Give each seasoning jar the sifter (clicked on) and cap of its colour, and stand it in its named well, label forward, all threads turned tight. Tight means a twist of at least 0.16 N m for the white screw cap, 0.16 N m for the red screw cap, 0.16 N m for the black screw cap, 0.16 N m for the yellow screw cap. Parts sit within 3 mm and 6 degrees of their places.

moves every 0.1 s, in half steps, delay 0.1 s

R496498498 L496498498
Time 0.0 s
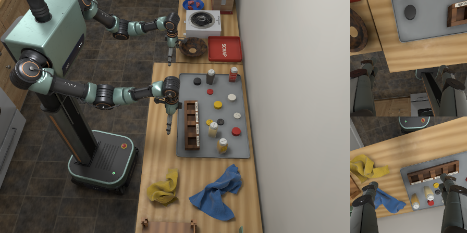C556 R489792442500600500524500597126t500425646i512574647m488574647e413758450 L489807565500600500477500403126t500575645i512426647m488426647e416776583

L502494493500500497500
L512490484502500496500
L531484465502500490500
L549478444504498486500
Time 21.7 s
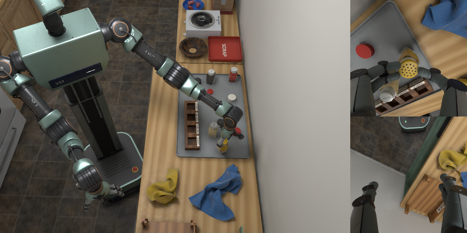C556 R420792345500600500589500546126t500425646i512574647m488574647e375758406 L555834435496600500439498421031t500526631i512478631m488477631e493755478

hold
L494498502
L494502502
L496504501
L496504501
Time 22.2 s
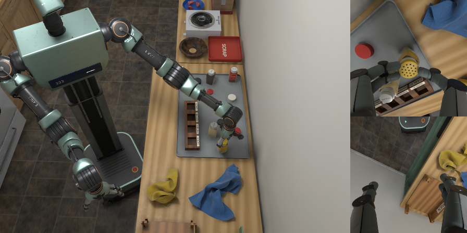C556 R420792345500600500589500546126t500425646i512574647m488574647e375758406 L555835435496600500439498421031t500526631i512478631m488477631e493755478

hold
hold
hold
Lt500479487i500516492m500517492
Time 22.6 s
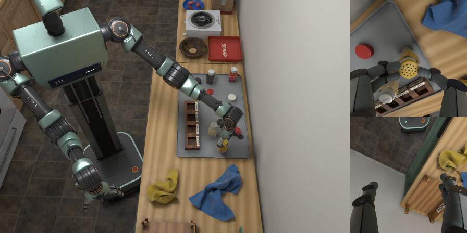C556 R420792345500600500589500546126t500425646i512574647m488574647e375758406 L555835435496600500439498421031t500526631i512478631m488477631e493754477

Lt500492497i500506498m500506498
Lt500501500i500499500m500499500
Lt500502500i500498500m500498500
Lt500504500i500496500m500496500
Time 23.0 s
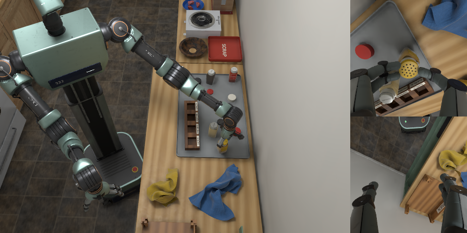C556 R420792345500600500589500546126t500425646i512574647m488574647e375758406 L556835435496600500439498421032t500526631i512477631m488476631e493754476

Lt500505500i500495500m500495500
Lt500508499i500490500m500490501
Lt500505499i500492500m500491501
L495494504t500502499i500496500m500493501
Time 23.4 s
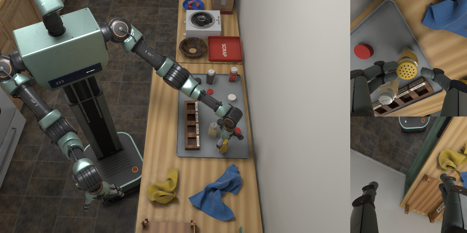C556 R420792345500600500589500546126t500425646i512574647m488574647e375758406 L555835435496600500439498421046t500533630i512470631m488469631e493755476

L495484504m500500499
L495472507
L497464518m500503499
L499466541500502500500
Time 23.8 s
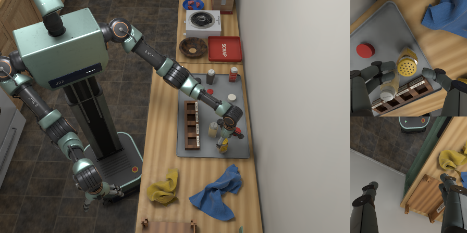C556 R420792345500600500589500546126t500425646i512574647m488574647e375758406 L555832435496600500439498421049t500534630i512468631m488467631e493756478

L499478572500514500500
L502488602499528498500
L502500615497552497500
L502510618496568495500
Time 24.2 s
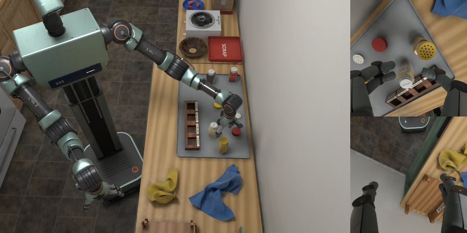C556 R420792345500600500589500546126t500425646i512574647m488574647e375758406 L556829451497600501429498430048t500533630i512468631m488468631e494761495

L502524612499564496500
L502534594500546497500
L502548575499524498500
L500556558
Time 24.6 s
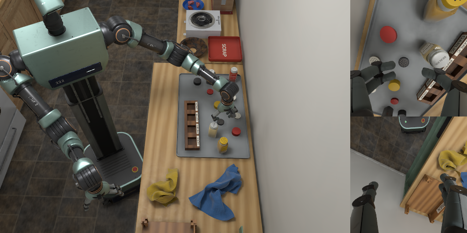C556 R420792345500600500589500546126t500425646i512574647m488574647e375758406 L557835472500600500407500464048t500533630i512468631m488468631e494760517

L497562540500500500500
L497558524
L496542511
L495526504
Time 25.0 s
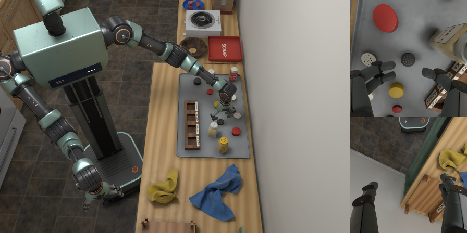C556 R420792345500600500589500546126t500425646i512574647m488574647e375758406 L558847480499600500406499465048t500533630i512468631m488468631e492762517

L496510501
L496502501
hold
hold
hold
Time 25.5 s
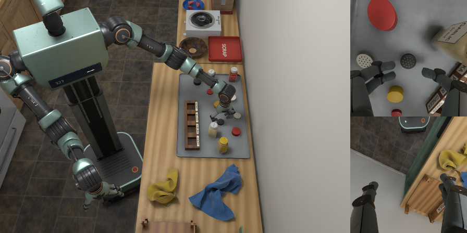C556 R420792345500600500589500546126t500425646i512574647m488574647e375758406 L558850480500600500406500465048t500533630i512468631m488468631e492763515

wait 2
L497502500
L497512500
L497522500
L497526500
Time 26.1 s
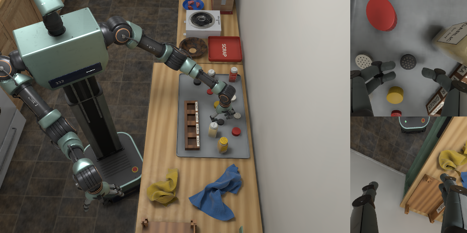C556 R420792345500600500589500546126t500425646i512574647m488574647e375758406 L558852480499600500406500465048t500533630i512468631m488468631e492763514

L497526500
L498524501
L497518500
L496510501
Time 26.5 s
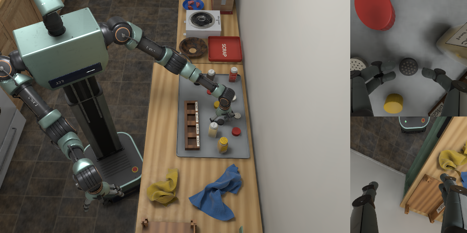C556 R420792345500600500589500546126t500425646i512574647m488574647e375758406 L558858480499600500406500465048t500533630i512468631m488468631e492764507

hold
L496498501
hold
hold
Lt500496500i500504500m500504500
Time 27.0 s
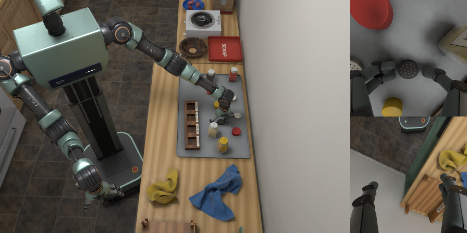C556 R420792345500600500589500546126t500425646i512574647m488574647e375758406 L558860480500600500406500465048t500533630i512468631m488468631e492764505

Li500505500m500505500
Lm500505500
Lt500494500i500505500m500505500
L497496503t500494500i500505500m500505500
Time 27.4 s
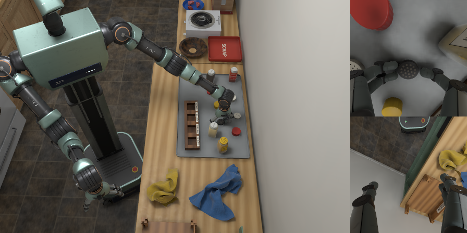C556 R420792345500600500589500546126t500425646i512574647m488574647e375758406 L558860480500600500406500465040t500530630i512472631m488473631e492764505

Li500505500m500505500
Lt500502500i500505500m500501500
Lt500500499i500502499m500502499
L496496501t500498498m500503498
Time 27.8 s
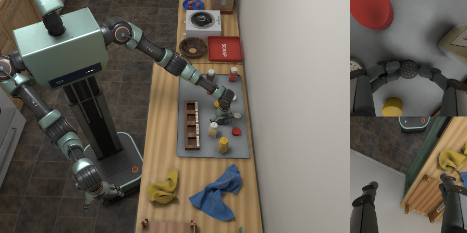C556 R420792345500600500589500546126t500425646i512574647m488574647e375758406 L558859480500600500406500465034t500527630i512477631m488475631e492764505

L496484501t500495498i500502499m500504499
L497468503500502500500t500496499
L489448509500512500500i500503499
L479434516499522498500t500496499i500504499m500504499
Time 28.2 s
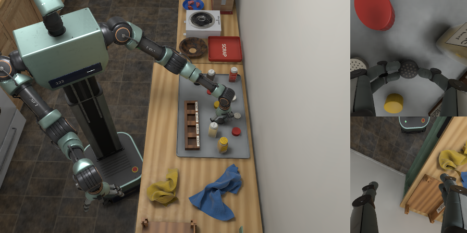C556 R420792345500600500589500546126t500425646i512574647m488574647e375758406 L558856480500600500406500466033t500526629i512477631m488476631e492764508

L469418522499534498500t500495498i500504498m500505498
L463408527500546500500t500494498i500504499m500506498
L458404528500552500500t500493498m500507498
L460418524498544501500t500493497i500504499m500507497
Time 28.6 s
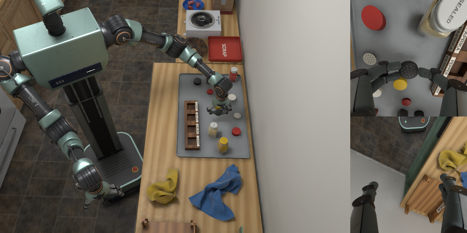C556 R420792345500600500589500546126t500425646i512574647m488574647e375758406 L552839484501600500400501493032t500526630i512479630m488476631e492757530

L468438518500530503500t500492497m500508497
L479456513500518503500m500509496
L488474508498508501500
Lt500491496i500505498m500510496
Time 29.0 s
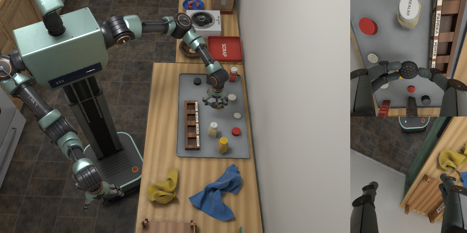C556 R420792345500600500589500546126t500425646i512574647m488574647e375758406 L546828487500600500401500512031t500526630i512479630m488476631e498736541

L497494503t500490496i500506498m500511496
L497494503500500500500
hold
Lt500489495
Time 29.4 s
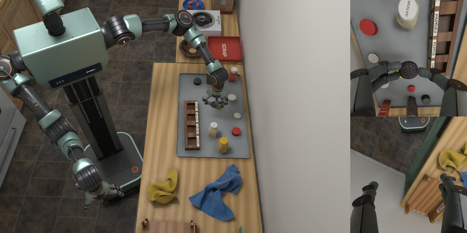C556 R420792345500600500589500546126t500425646i512574647m488574647e375758406 L546827487500600500401500513031t500526630i512479630m488476631e500732541

hold
hold
hold
L495496504
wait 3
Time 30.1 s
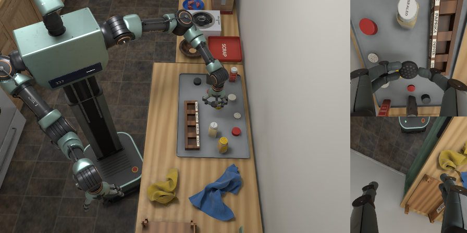C556 R420792345500600500589500546126t500425646i512574647m488574647e375758406 L546827488500600500401500513031t500526630i512479631m488476632e500731541

B498501500
B492504500
B482509499
B471515498
